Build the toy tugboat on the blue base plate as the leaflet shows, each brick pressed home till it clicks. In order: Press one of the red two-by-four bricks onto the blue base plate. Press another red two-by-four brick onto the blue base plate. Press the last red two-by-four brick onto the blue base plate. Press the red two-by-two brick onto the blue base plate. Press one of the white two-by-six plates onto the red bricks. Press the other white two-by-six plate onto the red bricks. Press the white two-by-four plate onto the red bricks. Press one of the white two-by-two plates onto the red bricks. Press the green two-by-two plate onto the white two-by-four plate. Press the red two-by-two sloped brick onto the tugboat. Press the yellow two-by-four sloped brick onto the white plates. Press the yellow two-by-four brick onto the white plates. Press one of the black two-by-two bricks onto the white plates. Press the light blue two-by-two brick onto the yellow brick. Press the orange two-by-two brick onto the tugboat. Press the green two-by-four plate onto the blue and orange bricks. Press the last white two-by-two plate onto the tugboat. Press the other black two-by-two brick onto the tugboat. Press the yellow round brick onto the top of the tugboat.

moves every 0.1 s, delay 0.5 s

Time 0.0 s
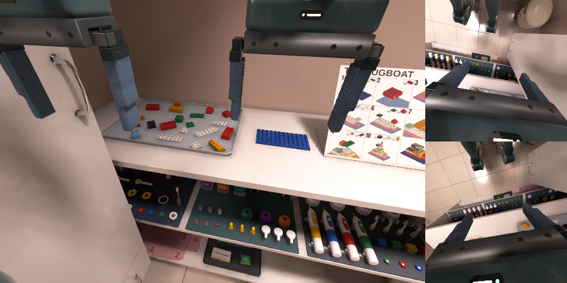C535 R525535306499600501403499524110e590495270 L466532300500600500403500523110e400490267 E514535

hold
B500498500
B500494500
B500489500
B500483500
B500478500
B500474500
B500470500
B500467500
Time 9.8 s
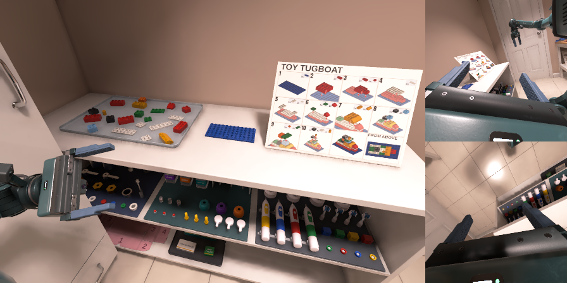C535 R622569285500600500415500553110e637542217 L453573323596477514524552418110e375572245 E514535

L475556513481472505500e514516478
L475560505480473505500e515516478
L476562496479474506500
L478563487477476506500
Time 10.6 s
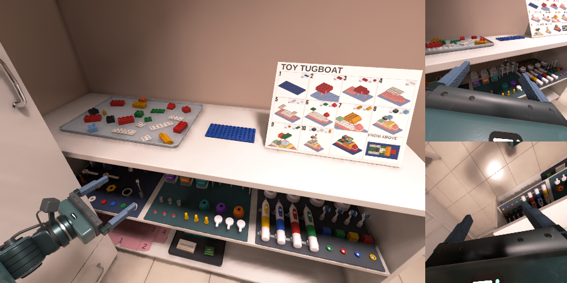C535 R622569285500600500415500553110e637542217 L438613343552509585582524448110e385588227 E514535

L497549454474486505500e520511485
L501544451474488504500e519510486
L505537449475490503500e519508487
L508530450476492503500e519507488
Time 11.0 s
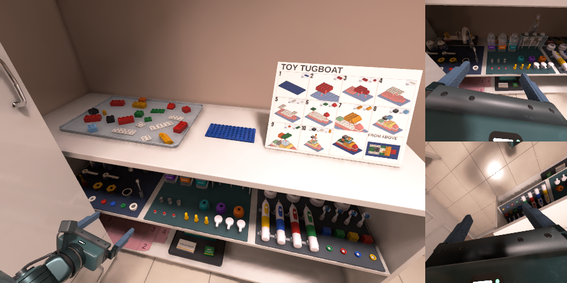C535 R622569285500600500415500553110e637542217 L430640335520543588594517470110e394594218 E514535

L510525451477493503500e518506489
L511519453479494502500e517506491
L512515456480495502500e515505491
L513511460482496501500e514504493
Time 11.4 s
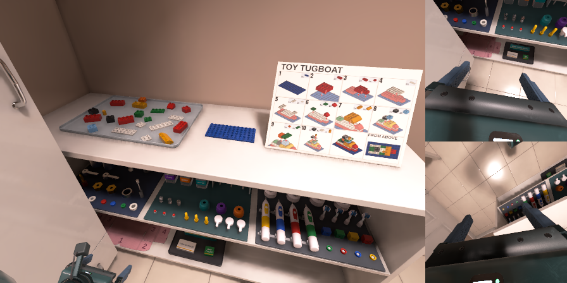C535 R622569285500600500415500553110e637542217 L428662315499575567598515485110e402598211 E514535

L512507465485497500500e513503494
L511504469487498500500e511503494
L510502474488499500500e509503496
L508501480491499500500e508502497
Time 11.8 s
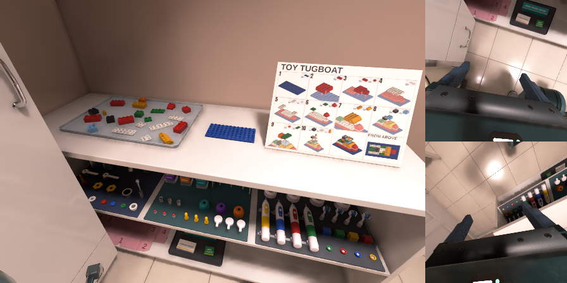C535 R622569285500600500415500553110e637542217 L433673294490592538598514490110e411601206 E514535

L506501486494499500500e506501498
L504501491496500500500e504501499
hold
L500500499499500500500
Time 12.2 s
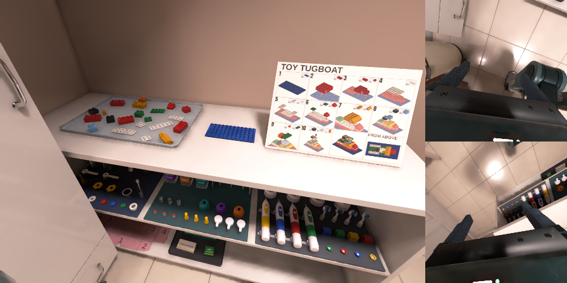C535 R622569285500600500415500553110e637542217 L437677280489598517599513491110e416602203 E514535

hold
hold
hold
B501500502
